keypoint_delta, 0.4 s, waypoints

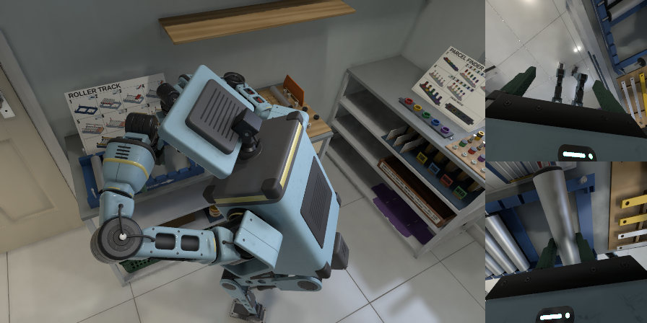R -230 981 1002, 1 100 0, 89 -1 45, 37. L -231 815 642, 0 100 0, 31 0 95, 110. Base. Camera 1880, 5 75 66, 100 -7 0

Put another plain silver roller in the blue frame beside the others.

R391519414506500504488501494 L500499500501501500501501500 B500500500
